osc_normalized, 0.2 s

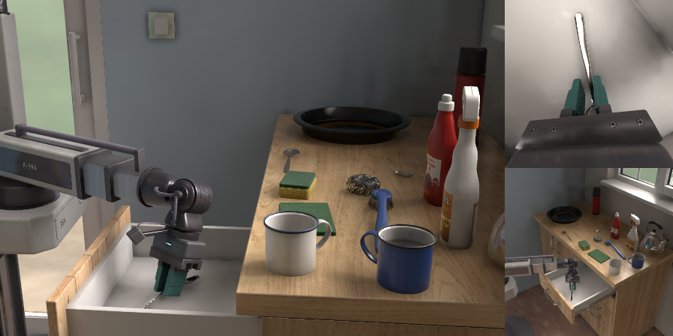R 451 -323 780, -23 -30 -93, -77 64 -1, 17. Base. Camera 661 -1427 1382, -4 95 -31, 100 4 0

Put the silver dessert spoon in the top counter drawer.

[-0.003, 0.001, 0.004, -0.017, 0.011, 0.000, 1.00, 0.000, 0.000, 0.000]
